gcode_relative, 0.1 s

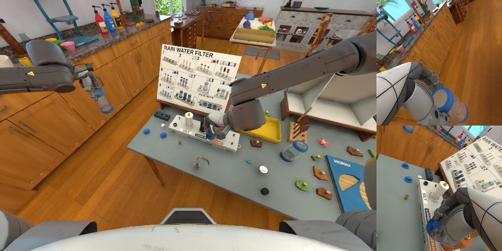R 469 -102 128, 1 0 -100, 86 50 1, 15, tips 16 34 134, 26 64 135, 7 64 135, -11 44 64. L 638 440 225, 0 -1 -100, -94 -34 1, 51, tips 13 -16 134, 26 -84 136, 7 -82 135, -11 -47 60. Base. Head 0 50. Camera 132 1 592, 64 0 -77, 0 -100 0

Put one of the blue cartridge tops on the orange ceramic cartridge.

T1 G91 G1 X10.9 Y-12.2 Z16.1 A0.0 B0.0 C-2.4 S0.5
T2 G91 G1 X0.0 Y0.0 Z0.0 A0.0 B0.0 C0.0 S35.7
